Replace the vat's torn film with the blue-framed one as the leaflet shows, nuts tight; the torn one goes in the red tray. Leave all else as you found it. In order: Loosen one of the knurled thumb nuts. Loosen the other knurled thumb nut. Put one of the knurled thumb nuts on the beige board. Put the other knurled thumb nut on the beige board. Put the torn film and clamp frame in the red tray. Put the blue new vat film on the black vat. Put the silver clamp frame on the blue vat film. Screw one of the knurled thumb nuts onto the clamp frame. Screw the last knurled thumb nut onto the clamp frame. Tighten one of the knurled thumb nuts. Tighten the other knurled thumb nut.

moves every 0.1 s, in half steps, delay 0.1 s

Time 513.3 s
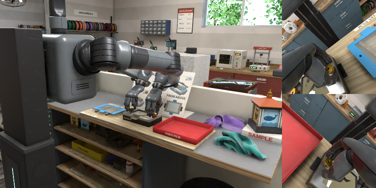C514 R516602554500600500438500422037t517520623i526574625m506574624r487540566e525528497 L484602578501600499567500574038t516481623i526426625m506426624r487460567e421529587

R502498496500608500500 L502498499503610501500
R500500496500608500500 L500498500503608501500
R500500496500608500500 L500498500504608500500
R501498497500608500500 L500498500503610501500
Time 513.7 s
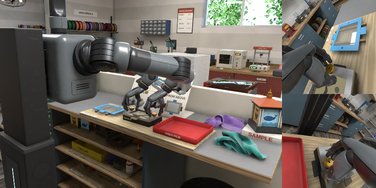C514 R517602553500600499400500504037t517520623i526574625m506574624r487540567e533532475 L484602577500600499599500489038t516481623i526426625m506426624r487460567e431520579

R499498498502606499500 L498498501503610501500
R498500497501608497500 L498498501502610499500
R495498496500606500500 L497498499500604500500
R495498498503576501500 L497498499501574502500
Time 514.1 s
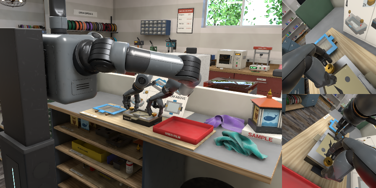C514 R517602553500600498428501569037t517520623i526574625m506574624r487540567e535529459 L484602577500600500567500426038t516481623i526426625m506426624r487460567e430511580

R496498500504530500500 L500500500500530500500
L501502502500506500500
hold
hold
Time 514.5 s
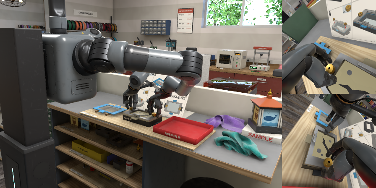C514 R516602553499600500446499584037t517520623i526574625m506574624r487540567e536525453 L484602577500600501547501412038t516481623i526426625m506426624r487460567e428506581

hold
hold
R499498498499500498500
hold
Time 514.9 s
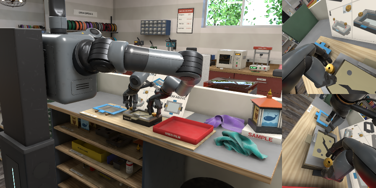C514 R516602553499600501446499584037t517520623i526574625m506574624r487540567e536525452 L484602577500600501548501412038t516481623i526426625m506426624r487460567e428506581

hold
hold
R500498500i500499500 L500498500t500499500i500502500m500501500
R501498502500498500500t500506500i499493500m500494500 L500498500498498501500t500493500i499508500m500506500
R501500502500494500500t500511500i499488500m500489500 L500498500497494499500t500488500i499513499m500512500
